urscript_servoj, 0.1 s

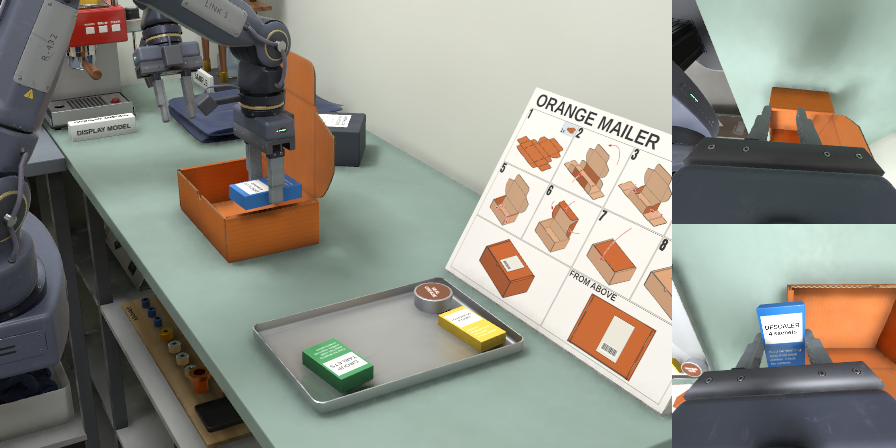R joints -34 36 -25 94 -7 57 12, 479 -120 117, 0 -1 -100, -8 100 -1, 55. L joints 14 21 11 99 1 61 -95, 448 201 150, 0 -42 -91, 100 0 0, 35. Torso joints 463. Base. Camera 4 -1289 625, 41 81 -41, 89 -45 0
servoj([-0.5868, 0.6256, -0.4307, 1.6406, -0.1195, 1.0022, 0.2108]) # right
rq_move(127) # right
servoj([0.2503, 0.3605, 0.1872, 1.7313, 0.0224, 1.0647, -1.6565]) # left
rq_move(173) # left
set_torso([0.463])
set_base([0.000, 0.000, 0.0000])

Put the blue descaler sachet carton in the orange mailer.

servoj([-0.6719, 0.7203, -0.4107, 1.5563, -0.0769, 1.0269, 0.3763]) # right
rq_move(133) # right
servoj([0.2510, 0.3604, 0.1873, 1.7315, 0.0232, 1.0648, -1.6575]) # left
set_base([0.000, 0.000, 0.0003])
